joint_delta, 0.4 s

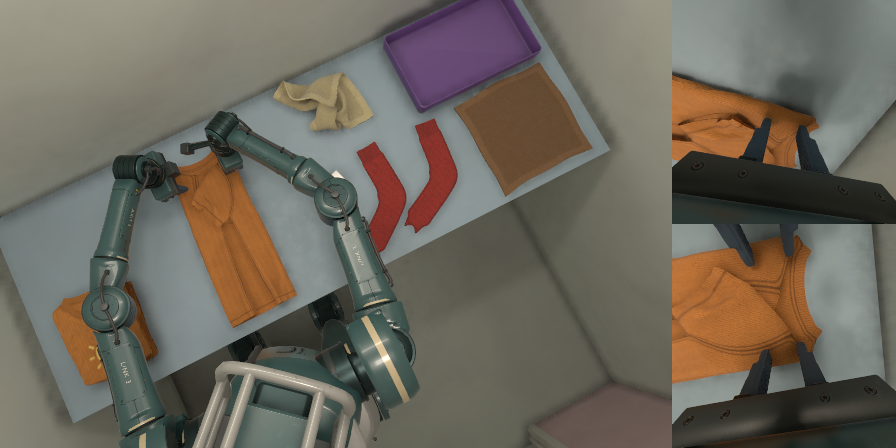R joints 80 12 -89 44 95 -76 -60, 613 -86 832, -1 21 -98, 100 1 0, 36. L joints 85 1 -105 32 -70 72 -62, 621 40 833, 0 -20 -98, 100 0 0, 35. Torso joints 353. Base. Camera 199 -188 2061, 12 -6 -99, -45 -89 0

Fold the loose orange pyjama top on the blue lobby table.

R493498500495497506496500 L494501499506497488503500 B500500500
